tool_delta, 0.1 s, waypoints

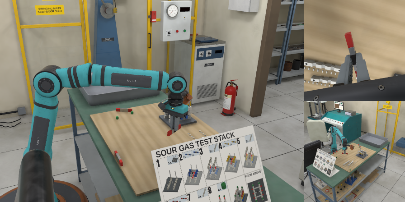R 111 629 1163, 0 100 -1, -79 0 62, 9. Base. Camera 758, 0 39 92, 100 -1 0

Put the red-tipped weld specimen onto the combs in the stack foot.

R378571489500500440491 B500501500
